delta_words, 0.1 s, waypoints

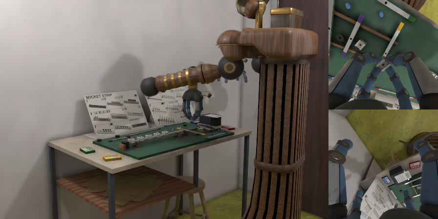R 516 255 2757, 0 100 0, -54 0 -84, 195, tips 0 -110 179, 109 0 179, 0 109 179, -109 0 179. L 180 447 2274, 0 100 1, 40 1 -92, 26, tips 0 23 178, 21 0 177, 0 -23 178, -21 0 177. Base. Camera 573, 0 17 98, 100 0 0

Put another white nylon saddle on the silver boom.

R right 0 tipaway 0 L left 50 up 10 near 50 ccw 8 close 15t500489495i486500492m500517491r511500495 B500499500
